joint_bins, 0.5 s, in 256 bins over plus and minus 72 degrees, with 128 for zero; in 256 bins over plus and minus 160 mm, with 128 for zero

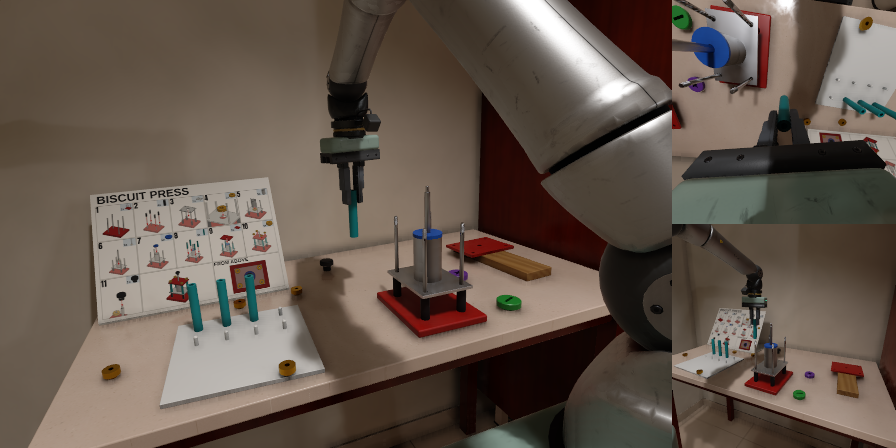R joints -25 34 -34 83 20 69 -22, 610 31 245, 0 0 -100, -19 98 0, 17. Torso joints 517. Base. Camera -114 316 387, 92 -31 -24, -34 -94 -6

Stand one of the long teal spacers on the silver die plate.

137 122 122 125 126 137 135 0 128 128 128 128
